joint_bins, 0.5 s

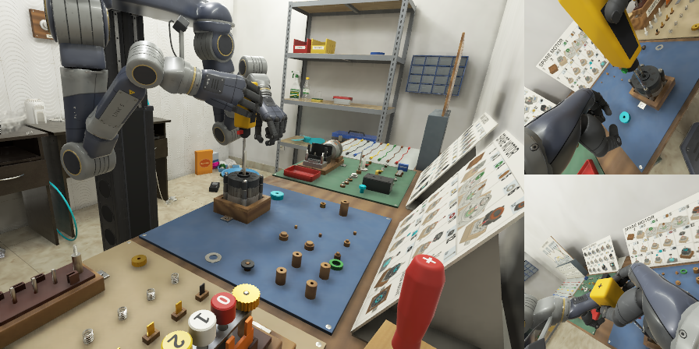R joints 28 -3 -35 136 48 -76 42, 345 24 279, -9 93 -35, 100 10 1, 36, tips 15 21 124, 21 71 125, 4 72 125, -13 72 121, -27 69 109. L joints 81 17 -93 138 21 -98 3, 340 131 143, 0 0 -100, -90 43 0, 9, tips 17 -30 106, 18 -65 108, 6 -43 74, -10 -40 66, -21 -39 59. Torso joints 619. Base. Camera 764 -585 332, -49 82 -32, 85 53 6

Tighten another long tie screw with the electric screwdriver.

128 127 128 128 128 128 127 55 127 128 128 128 128 128 128 128 128 128 128 128 127 128 128 128 128 128 128 128 128 128 24 128 128 128 128 128 128 128 128 128 128 128 128 128 128 128 128 128 128 128
